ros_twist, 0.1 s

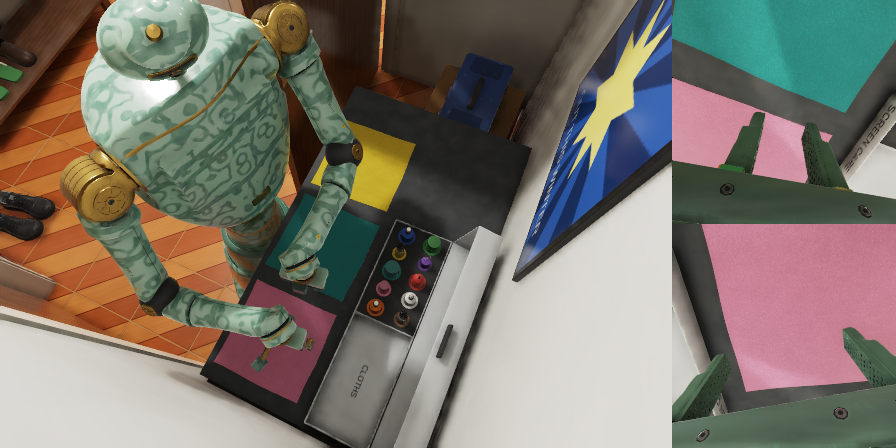R 396 -205 93, -1 0 -100, -91 -41 1, 110. L 339 -68 94, 0 -1 -100, 90 43 -1, 38. Base. Camera 635 -207 1299, -27 24 -93, 75 66 -5

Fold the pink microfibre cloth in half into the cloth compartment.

right_twist: {linear: {x: 0.000, y: 0.000, z: 0.000}, angular: {x: 0.00, y: 0.00, z: 0.00}}
right_gripper: {position: 0.110}
left_twist: {linear: {x: -0.006, y: -0.010, z: 0.002}, angular: {x: 0.00, y: 0.00, z: 0.00}}
left_gripper: {position: 0.038}
cmd_vel: {linear: {x: 0.000, y: 0.000}, angular: {z: 0.00}}
